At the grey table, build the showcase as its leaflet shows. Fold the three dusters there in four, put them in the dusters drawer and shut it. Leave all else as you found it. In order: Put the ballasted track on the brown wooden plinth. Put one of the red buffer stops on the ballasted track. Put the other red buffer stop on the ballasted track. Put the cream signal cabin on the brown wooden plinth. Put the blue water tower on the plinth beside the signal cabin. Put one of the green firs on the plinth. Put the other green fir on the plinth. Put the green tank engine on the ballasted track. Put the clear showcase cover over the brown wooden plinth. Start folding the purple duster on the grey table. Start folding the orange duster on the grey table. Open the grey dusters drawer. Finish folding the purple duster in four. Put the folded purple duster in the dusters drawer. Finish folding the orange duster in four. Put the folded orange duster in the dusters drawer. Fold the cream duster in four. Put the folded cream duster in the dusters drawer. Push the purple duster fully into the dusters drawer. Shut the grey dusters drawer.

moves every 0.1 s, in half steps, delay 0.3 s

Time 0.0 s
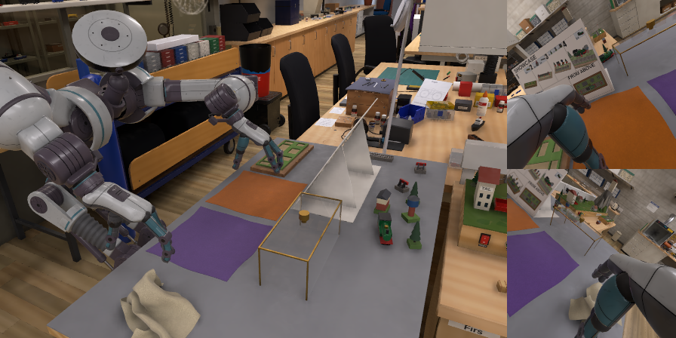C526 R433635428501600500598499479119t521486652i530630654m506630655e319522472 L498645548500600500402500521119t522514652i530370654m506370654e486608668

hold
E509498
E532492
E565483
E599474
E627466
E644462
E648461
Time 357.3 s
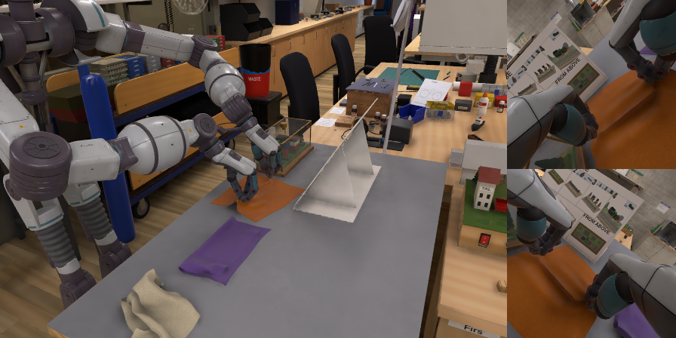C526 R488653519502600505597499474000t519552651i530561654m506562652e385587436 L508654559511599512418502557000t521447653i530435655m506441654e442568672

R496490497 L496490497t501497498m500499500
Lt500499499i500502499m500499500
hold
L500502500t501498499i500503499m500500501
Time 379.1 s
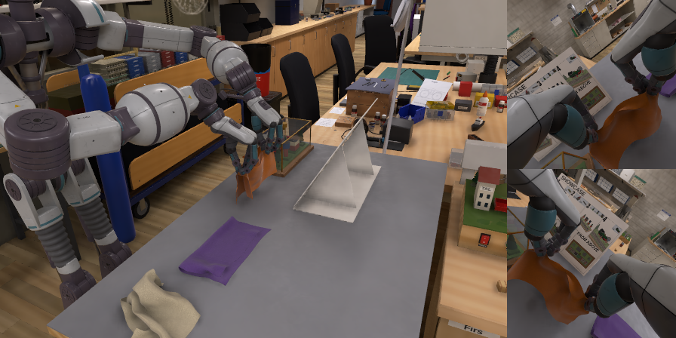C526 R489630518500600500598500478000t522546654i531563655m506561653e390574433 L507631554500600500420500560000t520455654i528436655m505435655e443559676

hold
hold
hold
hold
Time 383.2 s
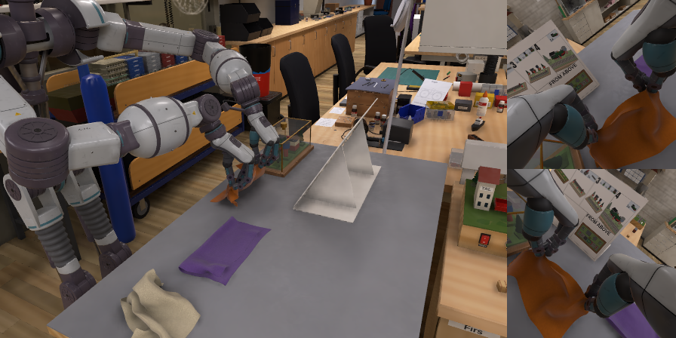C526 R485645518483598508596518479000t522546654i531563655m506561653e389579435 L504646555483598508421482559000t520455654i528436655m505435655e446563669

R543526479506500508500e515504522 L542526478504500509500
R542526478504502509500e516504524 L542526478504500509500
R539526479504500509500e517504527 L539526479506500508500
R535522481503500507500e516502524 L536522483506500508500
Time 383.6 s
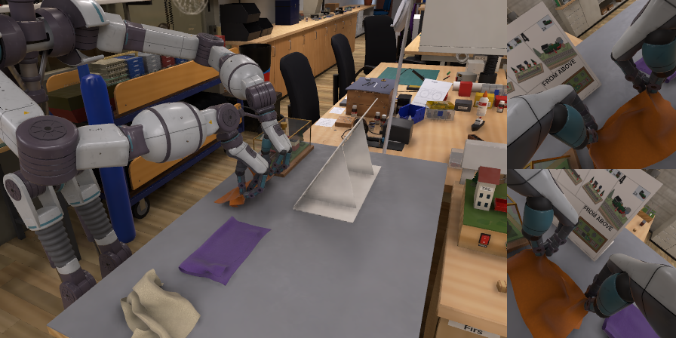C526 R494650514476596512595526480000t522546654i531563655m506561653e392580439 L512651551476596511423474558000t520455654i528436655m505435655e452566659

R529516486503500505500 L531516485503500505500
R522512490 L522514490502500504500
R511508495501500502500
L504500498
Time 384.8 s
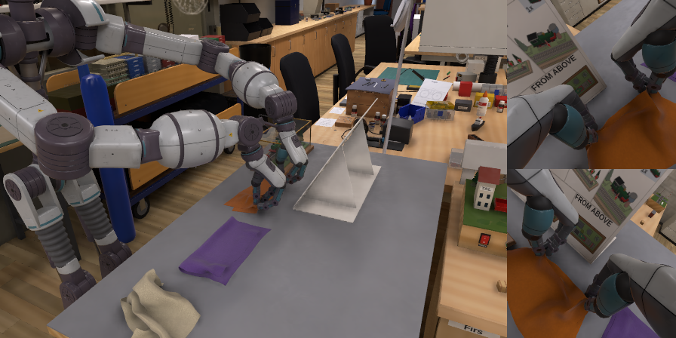C526 R502656510469594515592534481000t522546654i531563655m506561653e397581446 L521657546470594515425467557000t520455654i528436655m505435655e457569646

R499512485 L499510483
R499510485 L498512486
R500508487 L498508487
R500506491 L498506492
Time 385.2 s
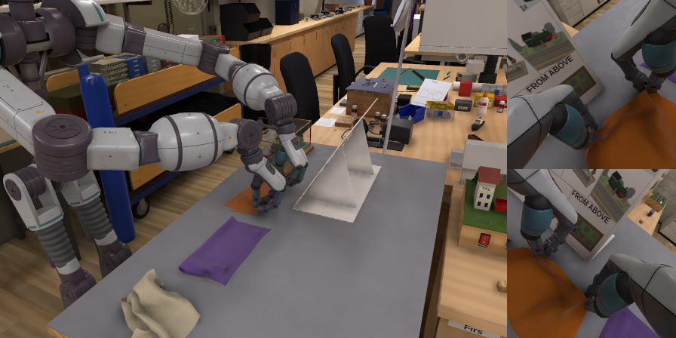C526 R502658507470594515592533480000t522546654i531563655m506561653e395582445 L520659544469594515425466557000t520455654i528436655m505435655e457571644

R500504496
L499502498
hold
hold
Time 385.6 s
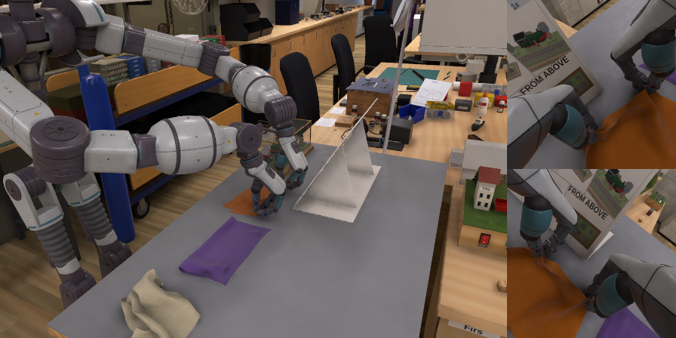C526 R502659505470594515592533480000t522546654i531563655m506561653e395582444 L520660542469594515425466557000t520455654i528436655m505435655e457572642

Rt502522492i498486495m500498499 Lt503481493i501513495m501505497
R499498498t500509496i499502500m500508501 Lt502493497i502500499m501496499
Rt500493498i499513500m500517501 L500498500t501507499i501487500m501487500
R500498500t500488499i500518500m500514500 Lt500512500i500483500m500487500
Rt501485500i500519499m500515501 Lt500514500i500484499m500487500
Rt500491501i500511499 Lt500508500m500493500
Rt500497500i500503499 Lt500502500i500497500
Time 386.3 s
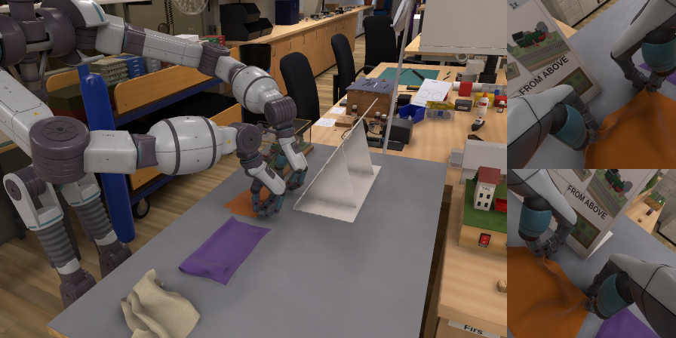C526 R502659505470594515592533480004t521545652i530569656m506572653e395582444 L520660542470594515425467557007t522456653i530430655m506427654e457571642

hold
Rt500501500i500499500
hold
hold
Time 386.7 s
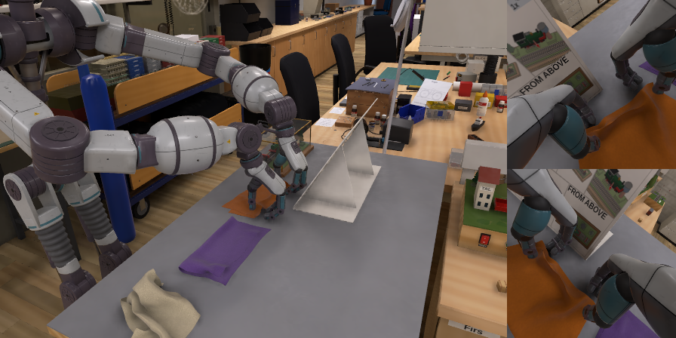C526 R502659505470594515592533480028t522534653i530582654m506583654e395582444 L520660542470594515425467557028t521466653i530417655m506418654e457572642

R500492500 L502492499
R499484498 L502484499499500498500
R499474498499500498500 L500474500498500496500
R496470500498498496500 L495470504497500495500
R490466503497498493500e491482477 L492464506497500493500
R487462504494500487500 L488462508495500489500
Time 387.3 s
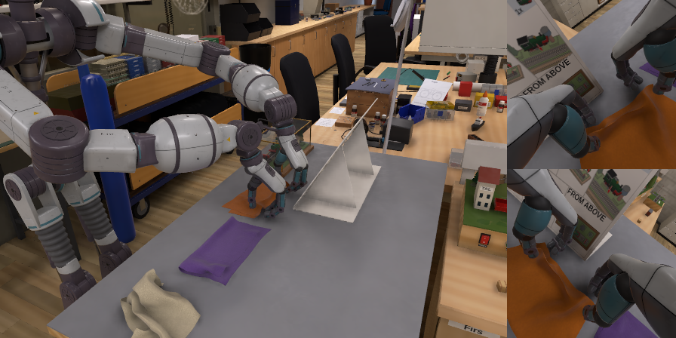C526 R502655505471594515593532480028t522534653i530582654m506583654e394581443 L520657541471595514425468558028t521466653i530418655m506418654e457570643

R484460508493500486500 L486460507493500486500
R482462509492500484500 L485462510492500484500
R482464509492500484500 L484464508492500484500e484482545
R484468508493500486500 L482470509491500486500e484482541
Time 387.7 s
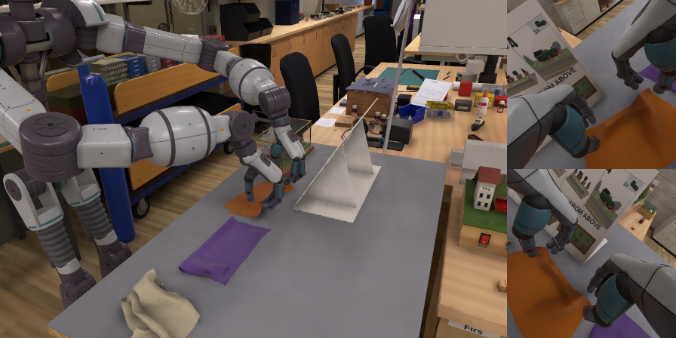C526 R500649505478597511595524480028t522534653i530582654m506583654e392578438 L519650543478597511423476558028t521466653i530418655m506418654e455568650

R486476509495500489500 L486476507492500488500
R489482505495500494500 L489482505496500491500
R495494503496500497500 L495492503
R500498500
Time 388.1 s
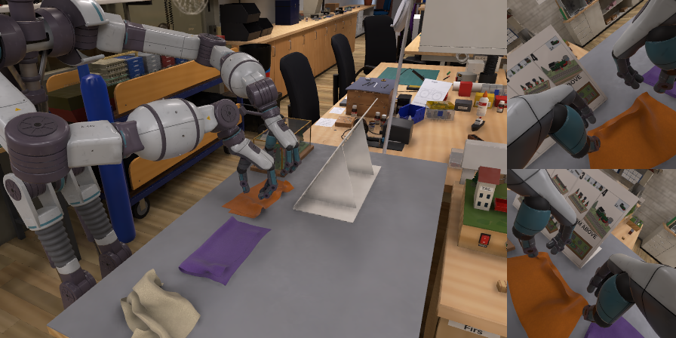C526 R497641507489599506597512479028t522534653i530582654m506583654e389576434 L516643544490599505420489560028t521466653i530418655m506418654e452564659

hold
R500500500
R497498499t500499500i500501500 L500498500
R489496490499500498500 L498494492497504499500
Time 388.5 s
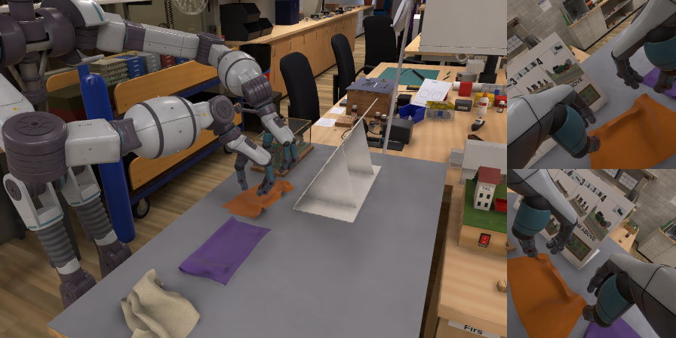C526 R496641507490599505597511478028t522534653i530582654m506583654e389576433 L515642544491599505420489560028t521466653i530418655m506418654e451564660

R480492476498502496500 L495490480496512497500t500501500i500499500m500499500
R466488461498504496500e467492458 L491484467498520496500t500502500i500498500m500498500
R455484448497504495500e455488448 L488480457497526495500t500501500i500499500m500499500
R449482440497504495500e444488443 L486476451496528495500t500503500i500497500m500497500
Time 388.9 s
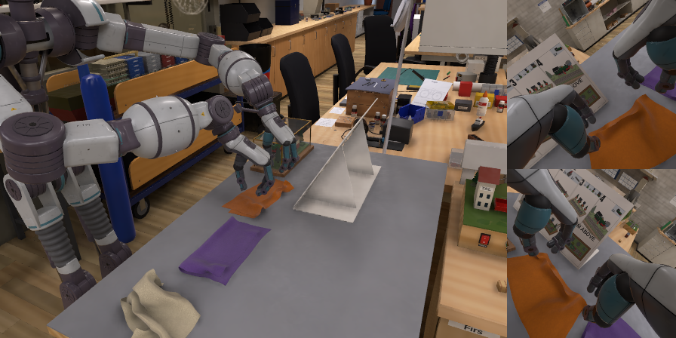C526 R494640505491600504597509478029t521533653i530583654m506583654e387576431 L515641543491600504422491562028t521466653i530417655m506417654e452564660

R446480437497504495500e439490443 L487474449493530495500t500501500i500499500m500499500
R446480437497506493500e436488444 L486472447493532495500t500505500i500496500m500496500
R444484438497506493500e432490446 L487478449496532495500t500501500i500499500m500499500
R444486438497506493500e431490449 L488478446496532495500t500504500i500497500m500496500
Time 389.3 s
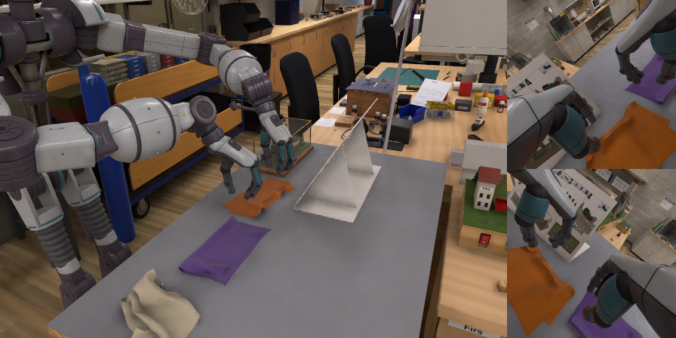C526 R485636493496600502597505475029t521533653i530583654m506583654e376573420 L512636533496600503436495577033t521469653i530415655m506415654e454564656

R441494437497506495500e428494452 L489486445496534497500i500498500
R441504437497508493500e426498456 L489492443497534499500m500498500
R441504437496508491500 L491492444500534500500
R439508438497508493500 L489496445500532500500
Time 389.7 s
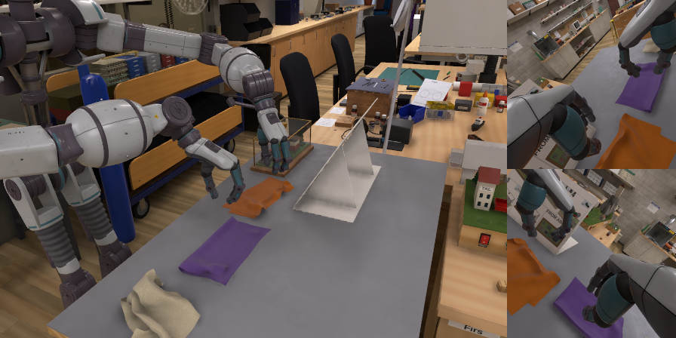C526 R473634480501600500596499471029t521533653i530583654m506583654e362572409 L510633522499600500456500590040t521472653i530412655m506411654e457563650

R438510439497508493500 L489500445500532500500
R439508438496508491500e418494468 L491498444498532501500
R439508438496508491500e417490471 L490496443498534501500
R439510438497508493500e416490473 L491498444500534500500
